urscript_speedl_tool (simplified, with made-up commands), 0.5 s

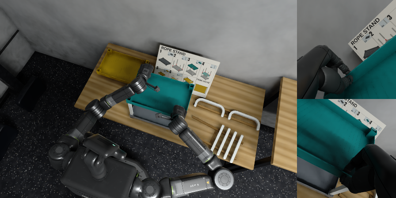R 138 1144 410, -10 99 6, 34 -3 94, 0, tips 15 39 124, 17 50 125, 7 45 63, -10 43 56, -22 41 51. L 1 1134 690, 3 91 41, -36 39 -85, 0, tips 16 -41 123, 17 -52 125, 6 -45 63, -10 -43 56, -22 -42 51. Base. Camera 1437, 0 91 41, 100 0 0

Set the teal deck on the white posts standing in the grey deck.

right: speedl(in_tool([-0.001, -0.005, 0.029, 0.00, 0.00, 0.00]), a=5)
right: rq_move(254)
right: set_thumb([0.000, 0.000, 0.000])
right: set_index([0.000, 0.000, 0.000])
right: set_middle([0.000, 0.000, 0.000])
right: set_ring([0.000, 0.000, 0.000])
right: set_little([0.000, 0.000, 0.000])
left: speedl(in_tool([0.003, 0.013, 0.026, 0.00, 0.00, 0.00]), a=5)
left: rq_move(255)
left: set_thumb([0.000, 0.000, 0.000])
left: set_index([0.000, 0.000, 0.000])
left: set_middle([0.000, 0.000, 0.000])
left: set_ring([0.000, 0.000, 0.000])
left: set_little([0.000, 0.000, 0.000])
set_base([0.000, 0.000, 0.000])
